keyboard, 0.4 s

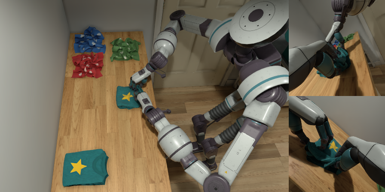R 12 1179 972, -13 99 -2, -93 -13 -34, 0, tips 17 43 153, 29 61 153, 11 65 156. L 38 1180 864, -24 87 44, 41 50 -77, 30, tips 22 -34 153, 30 -84 154, 6 -85 154. Base. Camera 2019, 4 79 61, 100 -5 0

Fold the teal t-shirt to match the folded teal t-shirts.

L> d1 f4 s1 z17 thumb 0 8 0 index 0 -7 0 middle 0 -7 0
